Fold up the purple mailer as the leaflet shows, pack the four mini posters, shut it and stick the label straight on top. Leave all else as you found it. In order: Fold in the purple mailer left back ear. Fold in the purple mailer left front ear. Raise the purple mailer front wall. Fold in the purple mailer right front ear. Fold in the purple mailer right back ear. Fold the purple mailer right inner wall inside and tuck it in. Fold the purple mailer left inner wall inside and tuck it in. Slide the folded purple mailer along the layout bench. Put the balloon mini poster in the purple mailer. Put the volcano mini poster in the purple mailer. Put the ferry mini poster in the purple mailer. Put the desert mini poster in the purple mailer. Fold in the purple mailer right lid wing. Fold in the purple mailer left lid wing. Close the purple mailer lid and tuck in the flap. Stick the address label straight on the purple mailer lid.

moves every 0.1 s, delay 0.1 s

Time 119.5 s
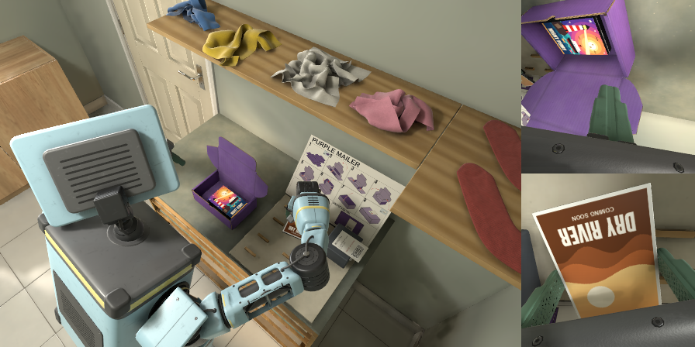C552 R540773400501600500409501541099e534699327 L422745454562579503468522592000e315723444

R452494482500481501500e503489487
R449496491499482501500e499493499
R447496502499482500500e494493512
R448494510500481500500e490494522
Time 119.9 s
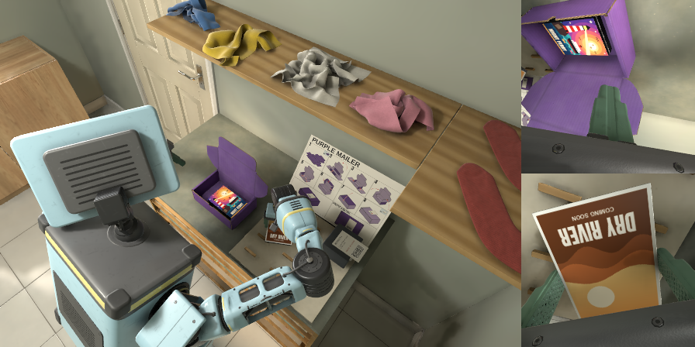C552 R518769395500600500401500513099e535695322 L423744453562579503468521592000e315723444

R449496512500482501500e488497526
R449495514500482501500e485496529
R451495516500482501500e482496531
R460497519500479500500
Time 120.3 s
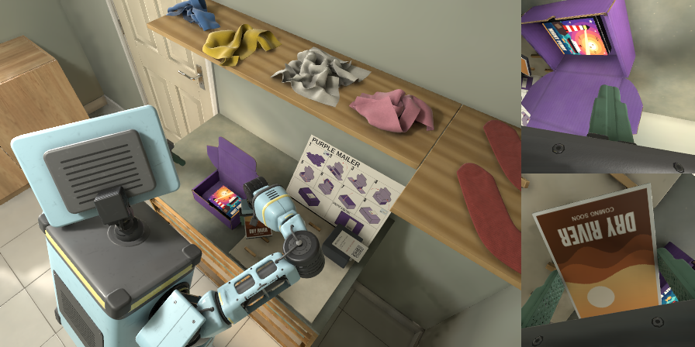C552 R495767400500600500401500485099e529692332 L423745453561579503468522592000e315723444

R471498523500477500500
R477501525500476501500
R481499527500476501500
R482500527500476500500e480504524
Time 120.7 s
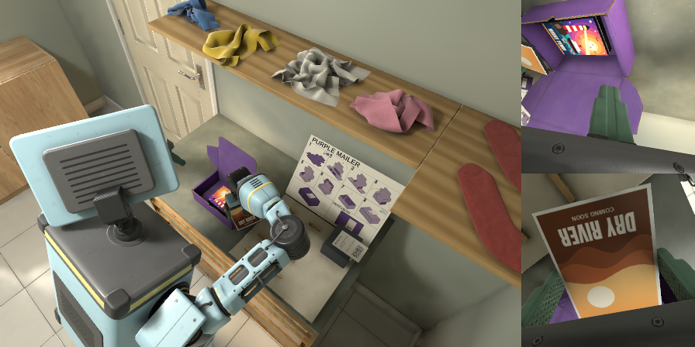C552 R482767411500600499413499451099e521694345 L423745454561579503468521592000e315723444

R481500528501477500500
R478501531501483500500
R475503534500489500500
R475509534500494500500
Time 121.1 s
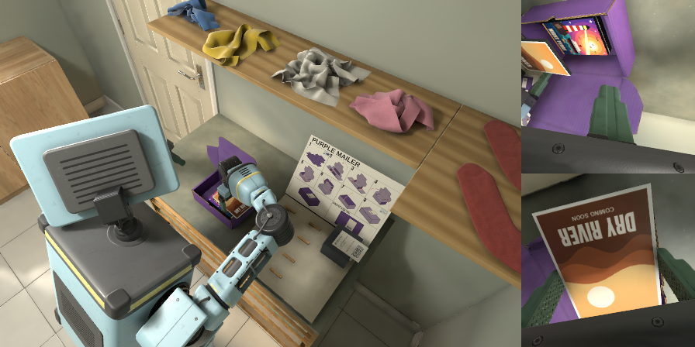C552 R473767424500600499431499427099e512697356 L423745453561579503468521592000e315723444

R477516530e467513524
R487525520
R498530509
R502528503
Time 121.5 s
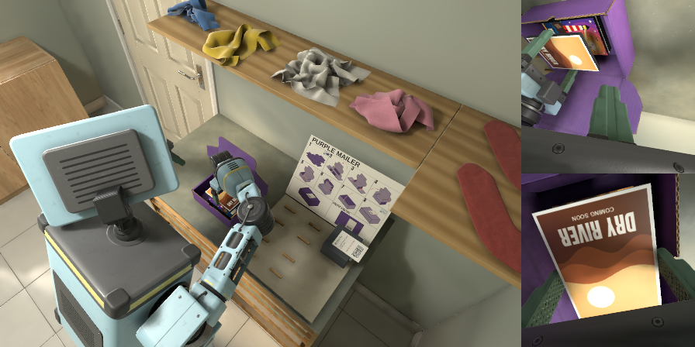C552 R465776435500600499434499425099e498704367 L422745454562579503468521592000e315723444

R501521501
R500516500
R500513499501500499510
R501508500501500499505
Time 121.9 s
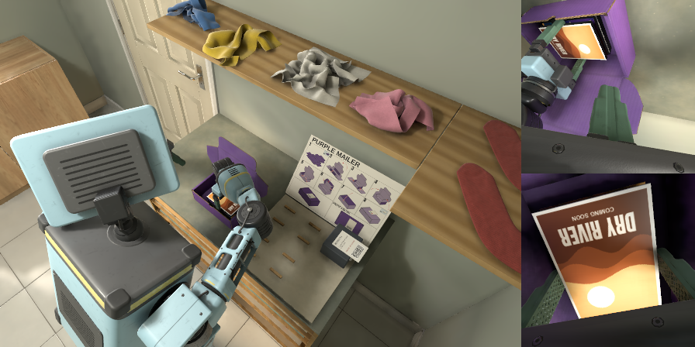C552 R466785435500600500434500425099e497710368 L422745454562579503468522592000e315723444

R501503500500500500500
hold
hold
hold
R499490500502500502500
